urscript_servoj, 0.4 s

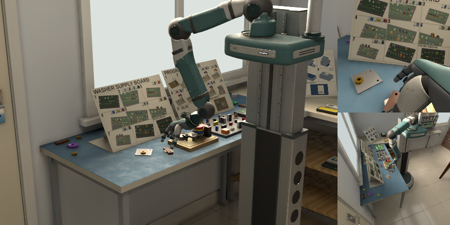R joints 71 101 105 -75 48, 216 -337 826, 53 -16 -83, -30 -95 0, 53, tips 15 1 125, 15 94 125, 7 44 74. Torso joints 942. Base. Camera 1635 1150 1625, -66 -69 -31, -72 69 -1
servoj([1.2325, 1.7591, 1.8412, -1.3041, 0.8441])
rq_move(115)
set_thumb([0.015, 0.001, 0.125])
set_index([0.015, 0.094, 0.125])
set_middle([0.007, 0.044, 0.074])
set_torso([0.942])
set_base([0.000, 0.000, 0.0000])

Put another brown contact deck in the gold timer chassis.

servoj([1.2403, 1.7874, 1.8257, -1.3459, 0.8840])
rq_move(111)
set_thumb([0.015, -0.001, 0.125])
set_index([0.015, 0.095, 0.125])
set_base([0.000, 0.000, -0.0002])
